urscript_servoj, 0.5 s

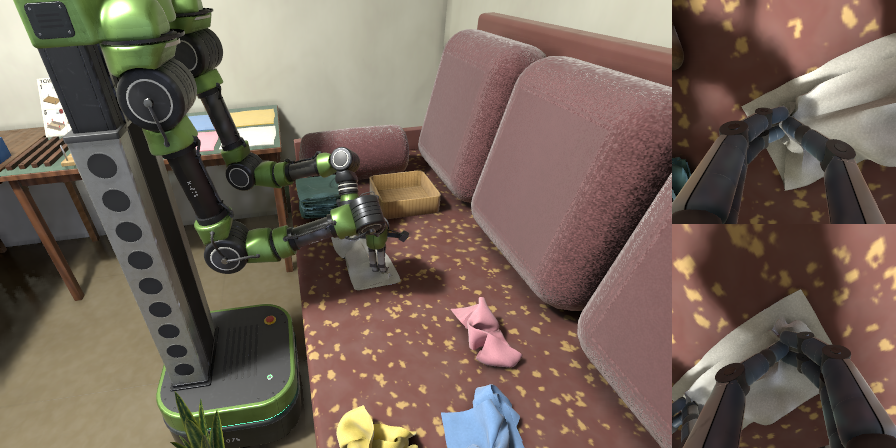R joints 4 3 103 38 -86 111, 531 -183 730, 11 0 -99, -39 -92 -4, 0, tips 0 -4 144, 12 4 146, -12 3 145. L joints -23 7 99 34 -91 94, 506 -8 730, 24 1 -97, -32 -94 -8, 0, tips 0 6 145, 12 -4 147, -12 -5 146. Torso joints 519. Base. Camera 322 -1043 1454, 9 83 -55, 99 -14 -5
servoj([0.0686, 0.0565, 1.8041, 0.6631, -1.4996, 1.9403]) # right
rq_move(255) # right
set_thumb([0.000, -0.004, 0.144]) # right
set_index([0.012, 0.004, 0.146]) # right
set_middle([-0.012, 0.003, 0.145]) # right
servoj([-0.3933, 0.1294, 1.7254, 0.5989, -1.5859, 1.6408]) # left
rq_move(255) # left
set_thumb([0.000, 0.006, 0.145]) # left
set_index([0.012, -0.004, 0.147]) # left
set_middle([-0.012, -0.005, 0.146]) # left
set_torso([0.519])
set_base([0.000, 0.000, 0.0000])

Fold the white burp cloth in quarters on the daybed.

servoj([0.0705, 0.0750, 1.7722, 0.6638, -1.4891, 1.9389]) # right
set_thumb([0.000, 0.020, 0.129]) # right
set_index([0.012, -0.015, 0.135]) # right
set_middle([-0.012, -0.015, 0.136]) # right
servoj([-0.3800, 0.1388, 1.7026, 0.6006, -1.5893, 1.6258]) # left
set_thumb([0.000, -0.019, 0.129]) # left
set_index([0.012, 0.017, 0.136]) # left
set_middle([-0.012, 0.014, 0.136]) # left
set_base([0.000, 0.000, 0.0001])
